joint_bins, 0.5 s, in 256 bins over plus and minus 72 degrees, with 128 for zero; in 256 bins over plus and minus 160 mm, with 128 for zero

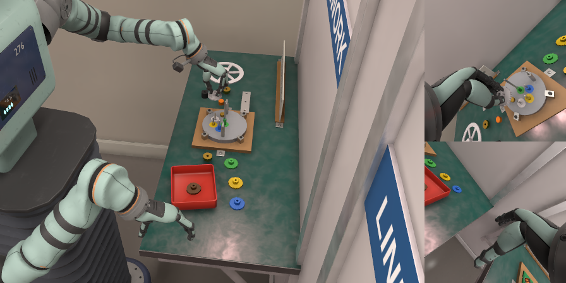R joints 17 14 -22 125 49 -118 58, 407 -114 163, 0 0 -100, 96 26 0, 81, tips 13 -10 103, 18 89 104, 3 90 105. L joints -5 51 4 120 59 -84 54, 391 408 135, 1 0 -100, -99 -17 -1, 5, tips 12 -29 105, 21 -47 106, 6 -47 105. Torso joints 333. Base. Camera 614 -592 928, -16 70 -70, 97 23 1

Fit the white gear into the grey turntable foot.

128 128 128 128 128 129 128 255 128 128 128 128 128 128 128 128 128 126 119 121 116 112 145 117 0 129 129 129 128 128 129 128 127 129 129 128 128 128
